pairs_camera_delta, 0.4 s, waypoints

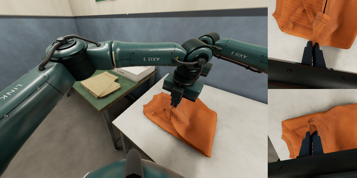R 309 -36 498, 9 72 69, 77 39 -50, 4. L 171 60 374, 9 71 70, 77 40 -50, 4. Base. Head 0 38. Camera 1251, 0 -79 -61

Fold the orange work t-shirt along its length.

R: position x=-14 y=+5 z=+22 rotation rx=+0.0 ry=+0.0 rz=-0.1 grip=-4 | L: position x=-12 y=+7 z=+21 rotation rx=+0.0 ry=-0.1 rz=-0.2 grip=-4 | base forward=+0 left=+0 turn_left=+0.0
